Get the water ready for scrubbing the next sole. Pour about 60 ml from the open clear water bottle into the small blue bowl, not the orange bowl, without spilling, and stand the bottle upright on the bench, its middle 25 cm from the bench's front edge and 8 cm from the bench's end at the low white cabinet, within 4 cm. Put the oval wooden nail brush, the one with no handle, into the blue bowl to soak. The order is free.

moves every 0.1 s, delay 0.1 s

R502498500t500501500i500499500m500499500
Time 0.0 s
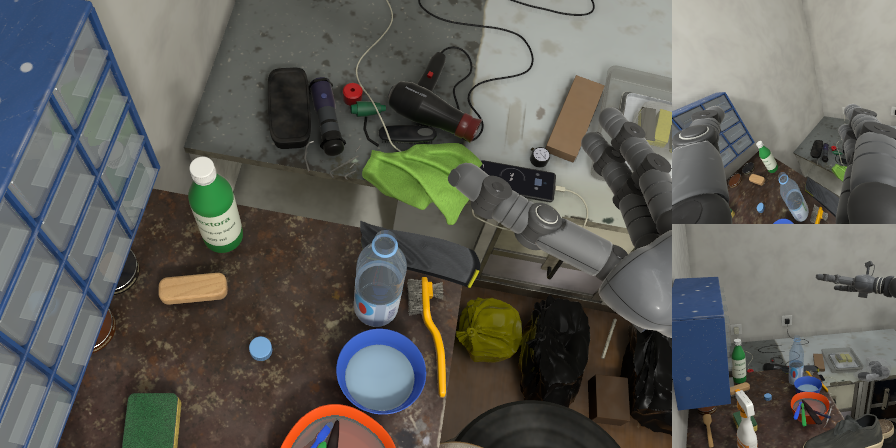C563 R542634331445507583579538548152t500408677i515590678m485590678e607719206

R501502500t500509500i500491500m500491500
R501507500t500512500i500488500m500488500
R500518500500498499500t500511499i500489499m500489499
R500530500501496498500t500508499i500490499m500490499
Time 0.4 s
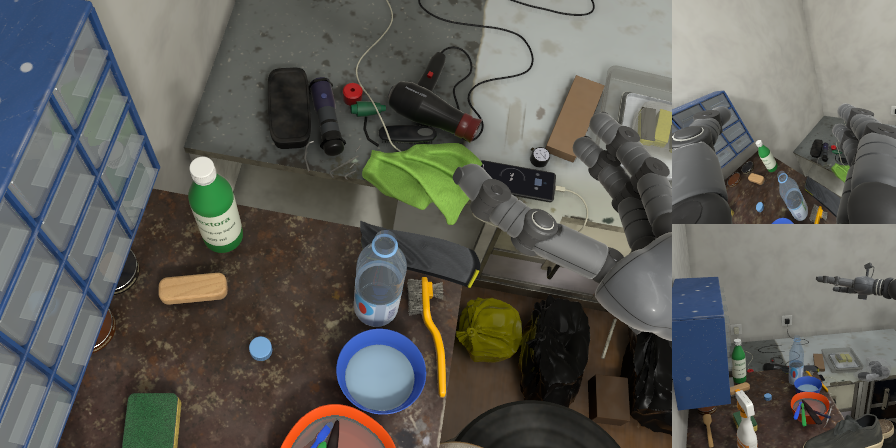C563 R542637331445508583579537549138t500419677i515579679m485579679e608721207

R500540501501495497500t500506500i500489500m500489500
R500548501501494497500t500506500i500488500m500488500
R499552501501494497500t500506500i500495500m500495500
R498552501501494497500t500507500i500495500m500495500
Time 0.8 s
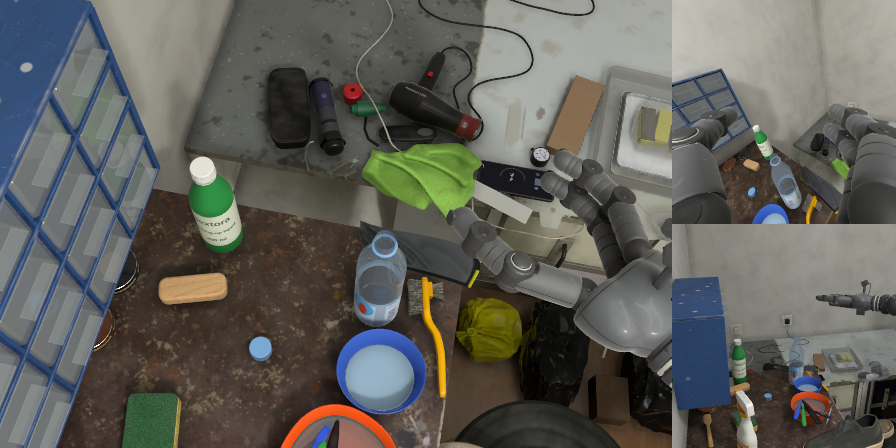C563 R541656331439509579576533555116t500427677i515566678m485566678e621736212

R498549501501493496500t500508500
R498543501501492495500t500503501i500493500m500493500e538537532
R498538501501491494500t500500499i500499500m500499500e534535540
R498538502502488493500t500501500i500498500m500498500e535533543
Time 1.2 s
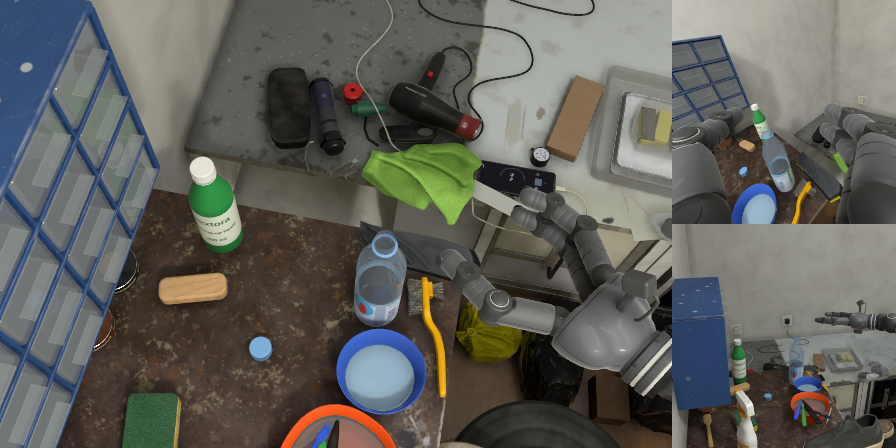C563 R539679332431512571572526565105t500433677i515561678m485561678e644758229

R499540502502485491500t500511500i500493500m500493500e540532545
R499539502502484491500t500502500i500501500m500501500e539529547
R499536502502483490500e540527555
R499534502502483490500e540525560
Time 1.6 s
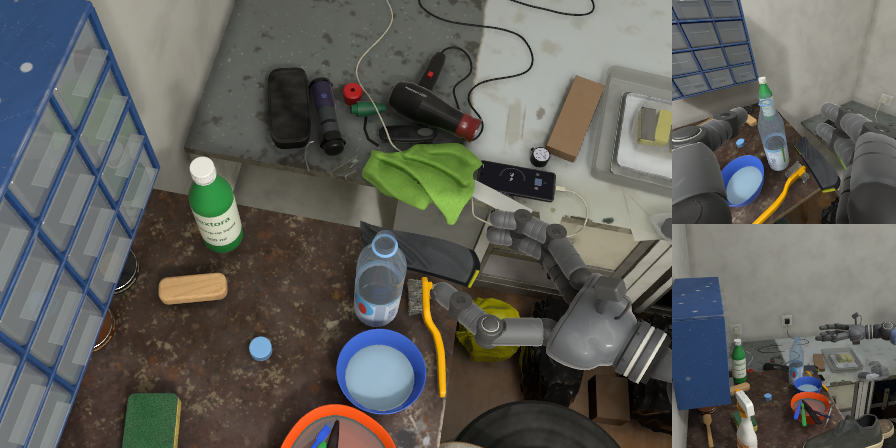C563 R538696333419520555558515580100t500437677i515560678m485560678e660771249

R499531502502483490500e543520556
R498527502502485492500e541516550
R498521501502487493500e540512554
R497519501502488494500e542510568
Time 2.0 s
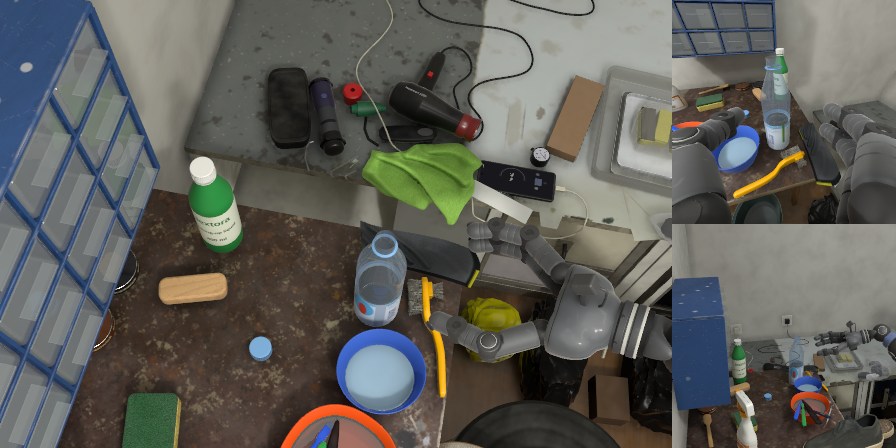C563 R537708333413528540543507590103t500436677i515562678m485562678e673777264

R496517500501489495500e544506586
R495516500501490495500e542500600
R495515500501491496500e537491605
R494513499501493497500e525489583
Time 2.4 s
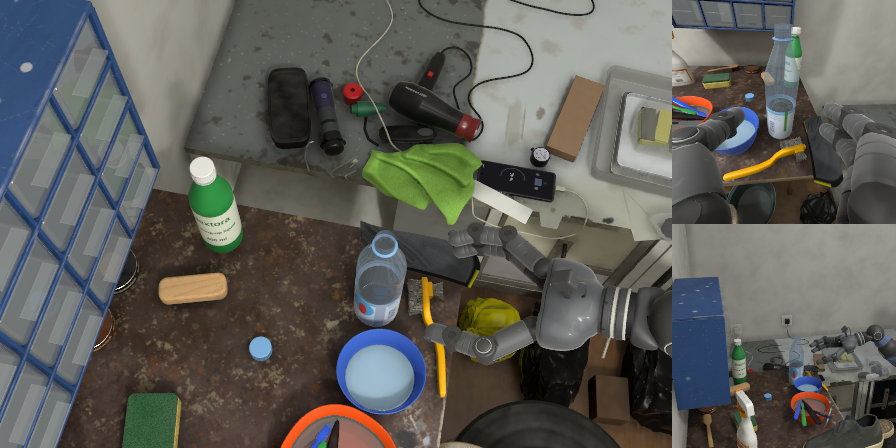C563 R535717335411535529531501595103t500436677i515562678m485562678e688779293

R493511498500495498500e511491551
R494506497500496499500e503494527
R497501497e501497514
Re501498509
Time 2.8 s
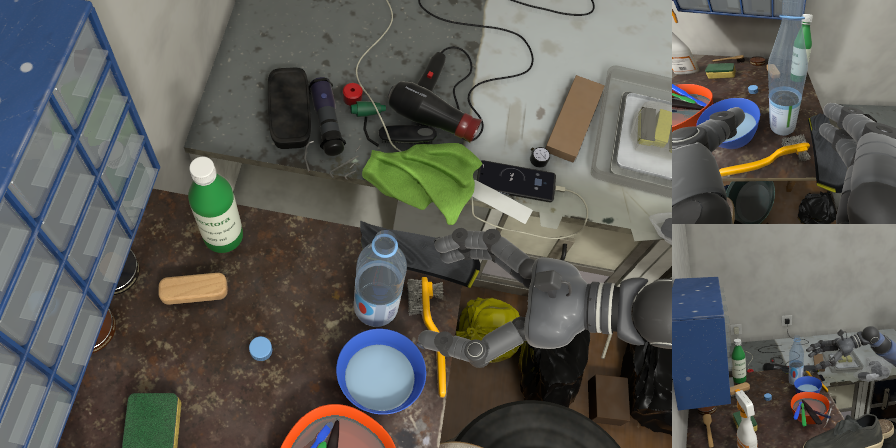C563 R532722335411538524526500597104t500436677i515562678m485562678e694776315

hold
hold
R501498499
R500499500t500505500i500495500m500495500
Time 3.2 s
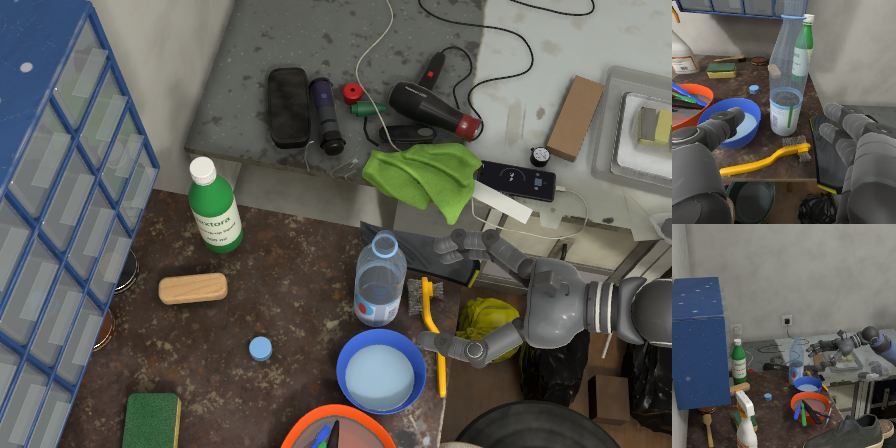C563 R532721334410538523525500597104t500436677i515562678m485562678e694776316

R495501502t500512500i500488500m500488500
R489505504
R480509506t500508500i500495500m500495500
R474512508500501501500t500494500
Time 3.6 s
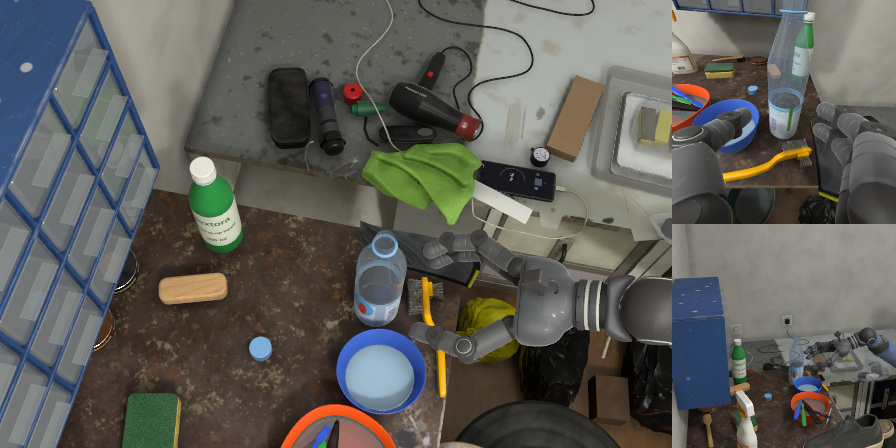C563 R527724336410538523525500597082t500447677i515552678m485552678e691776317

R473511509t500501500i500494500m500494500e482500502
R477509507t500503500i500498500m500498500
R484506506500500500500t500510500i500495500m500495500
R490503503t500502500i500501500m500501500
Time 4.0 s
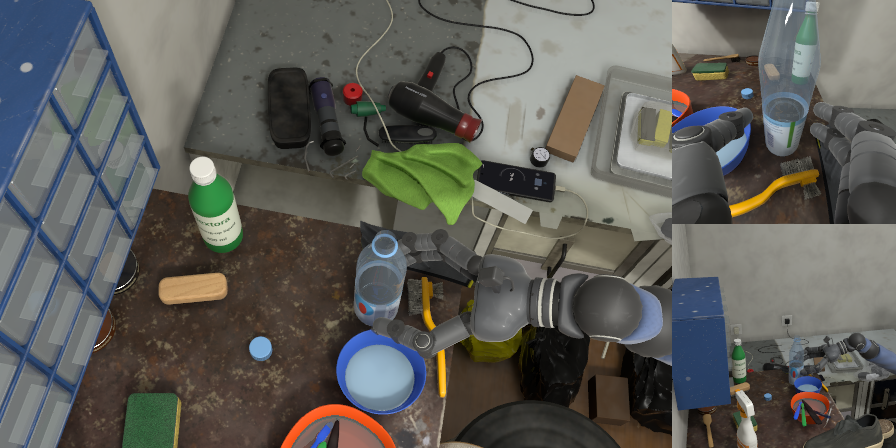C563 R517729339410537524526500597078t500448677i515549678m485549678e685776317

R495500501
Rt500498500
hold
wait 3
R502497500
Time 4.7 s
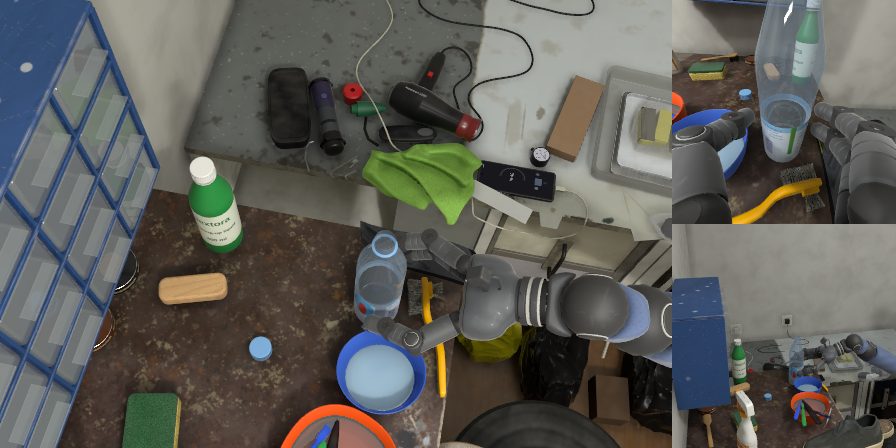C563 R515730340410537524526500597077t500449677i515549678m485549678e683776317

hold
R502497499
hold
hold
Rt500501500i500499500m500499500
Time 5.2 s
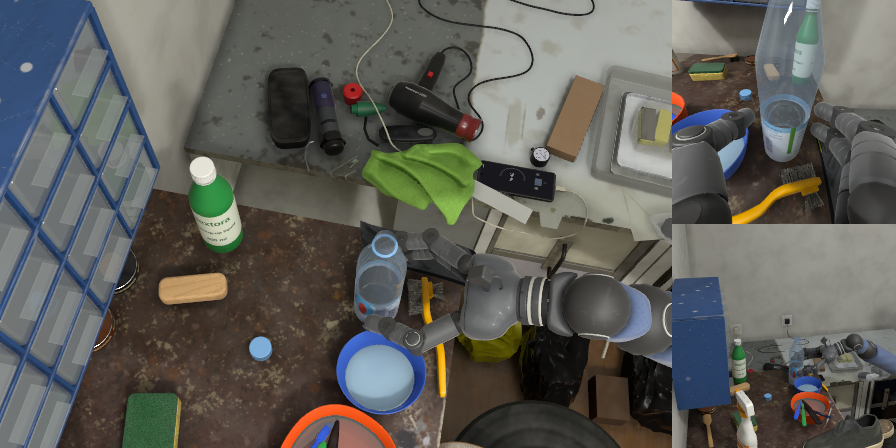C563 R515729340410537524526500597077t500449677i515549678m485549678e683776317

Rt500505500i500495500m500495500
hold
Rt500505500i500495500m500495500
Rt500505500i500495500m500495500
Rt500505500i500495500m500495500
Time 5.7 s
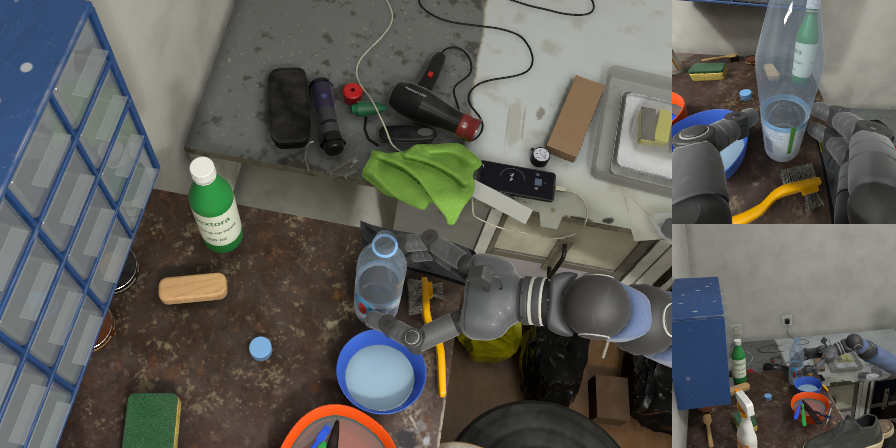C563 R515729340410537524526500597066t500455677i515543678m485543678e683776317

Rt500505500i500495500m500495500
Rt500505500i500495500m500495500
Rt500505500i500501500m500495500
Rt500501500i500499500m500499500
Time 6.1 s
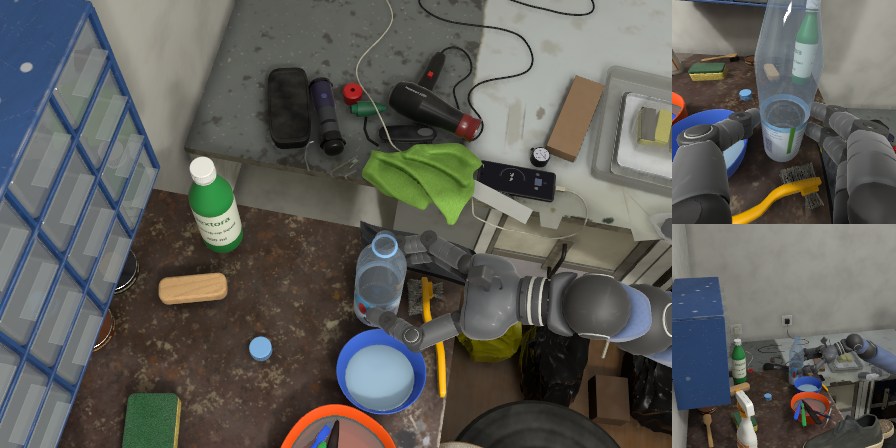C563 R515729340410537524526500597058t500459677i515541678m485539678e683776317

Rt500506499i500495499m500496499
Rt500510497i500490498m500492498
Rt500514497i500489498m500490498
hold
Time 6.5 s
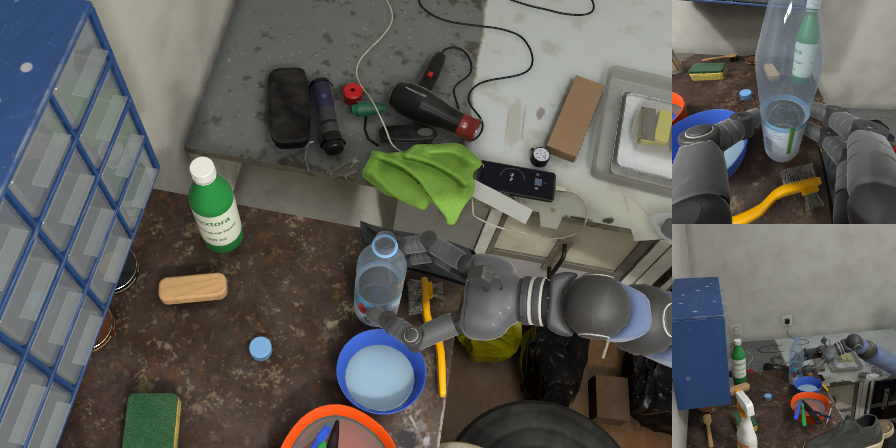C563 R515729340410537524526500597055t500461676i515539678m485538678e683776317

Rt500513497i500489498m500490498
Rm500490498
hold
hold
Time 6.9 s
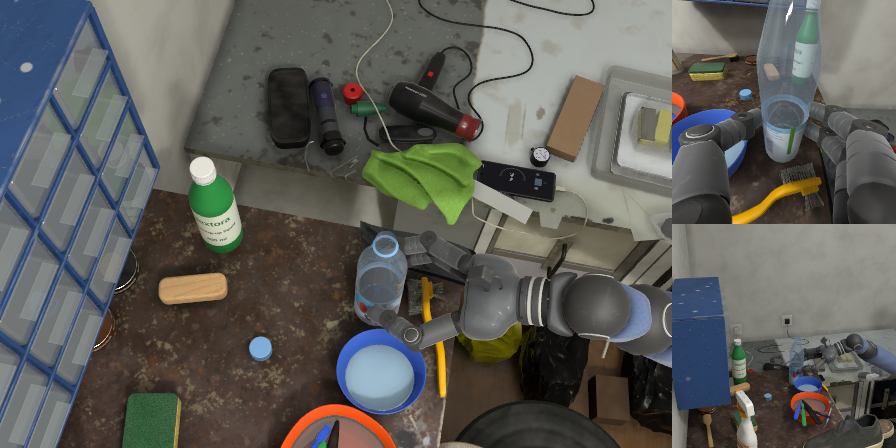C563 R515729340410537524526500597052t500462676i515538677m485537678e683776317

R501495500
R501490500
R501481500501499500500
R501472501503498499500
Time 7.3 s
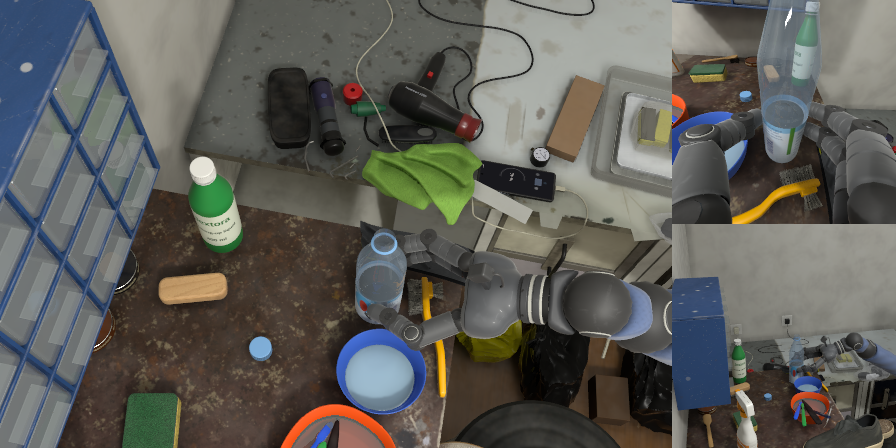C563 R515727340410537524525500597052t500463676i515537677m485536678e682776318

R501473503508497498500
R500483504512495496500e493491529
R500492505515493495500e499490533
R500496506516492495500e502489533
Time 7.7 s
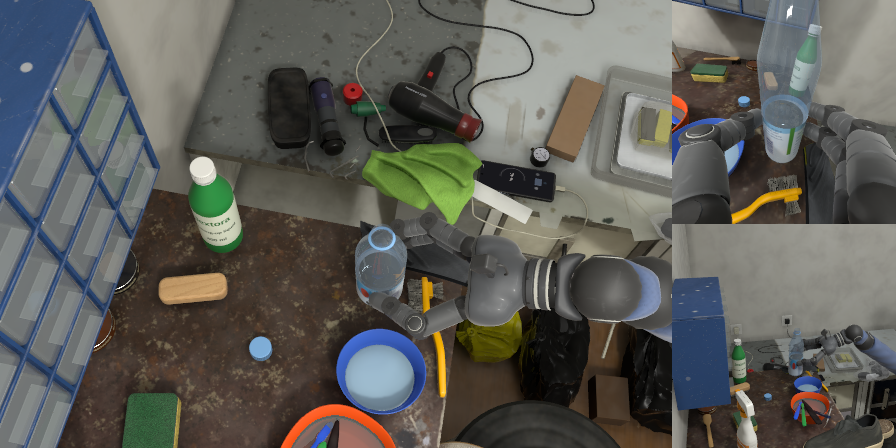C563 R515719341410538524520486597052t500463676i515537677m485536678e677773325

R500497505516492495500e502490531
R500497505516492495500e502488532
R500497505516492495500
R500497505516493495500
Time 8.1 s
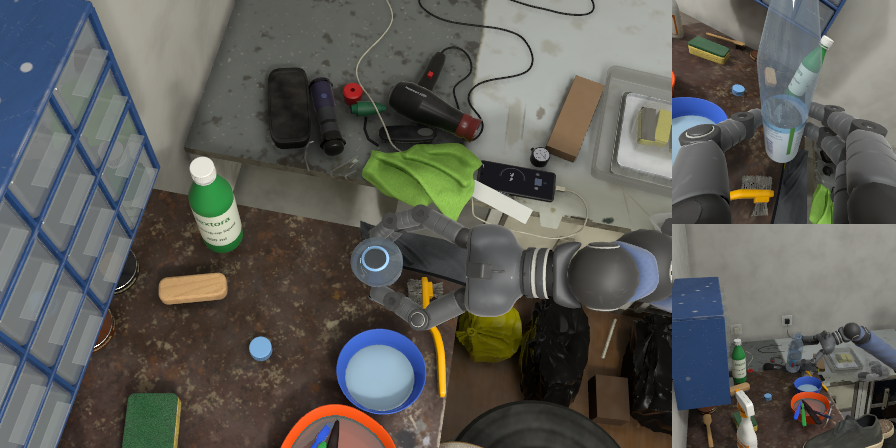C563 R514718344411539522507462592052t500462676i515537677m485536678e678768340

R500497505516493495500
R500498505516492495500
R500499505516492495500
R501501505516492495500e505482532
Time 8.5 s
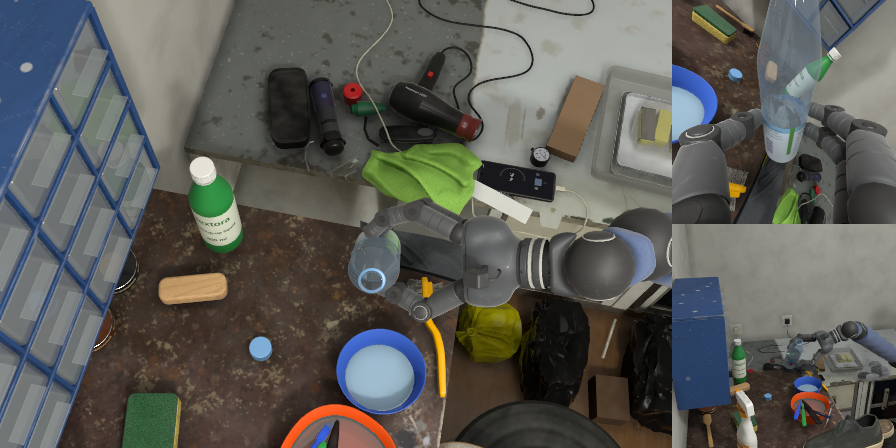C563 R514718346411540522493440580051t500462676i515537677m485536678e678762353

R500502505516493495500e506481532
R500503505516493495500e506481529
R500503505516492495500e506481528
R500504505516492495500e506480528
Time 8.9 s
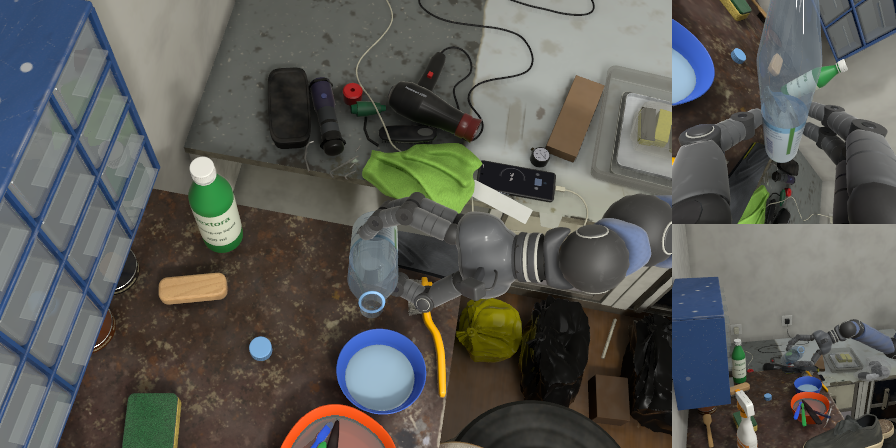C563 R513720349411541522480424562051t500462676i515537677m485536678e680754366

R500504506516493495500e506480527
R500504505516493495500e505479526
R501504505516492495500e505479525
R501505505516492495500e504479524
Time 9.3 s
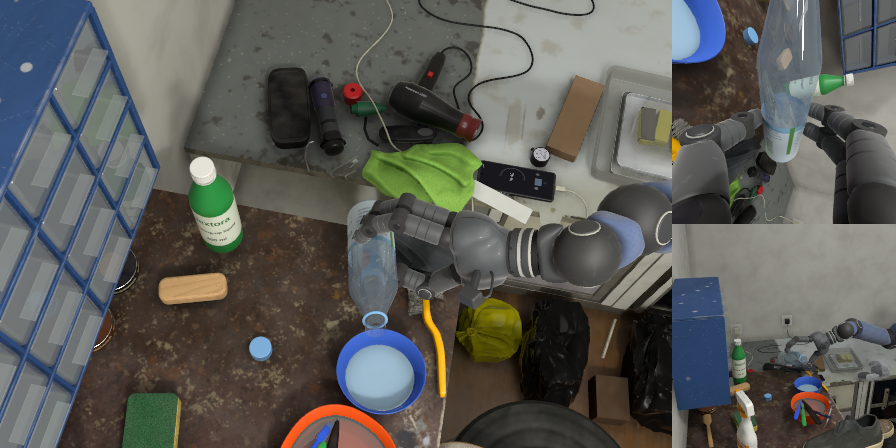C563 R513723352412542522467413536051t500462676i515537677m485536678e682743380

R500504505514493496500e503481521
R500504504512495496500e502483518
R501503503509496497500
R501501501506497499500
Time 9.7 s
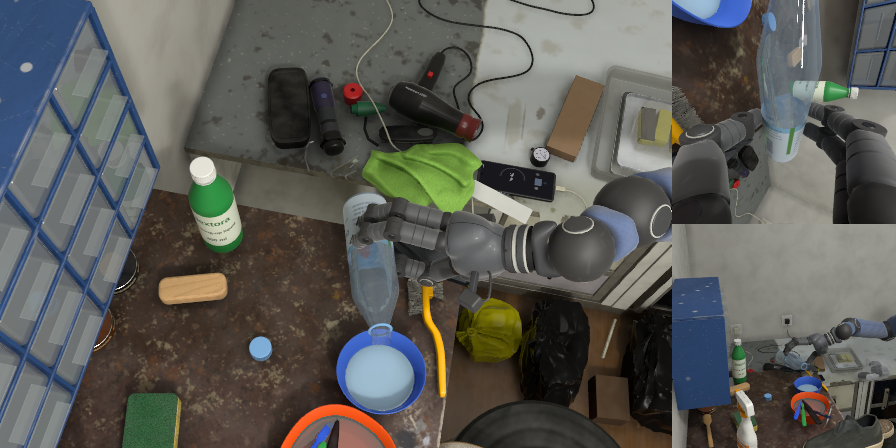C563 R512725354412543522461410518052t500462676i515537677m485536678e683737387

R501499500503499500500
R501498500
R501497500501500500500
Rt500513497m500491498
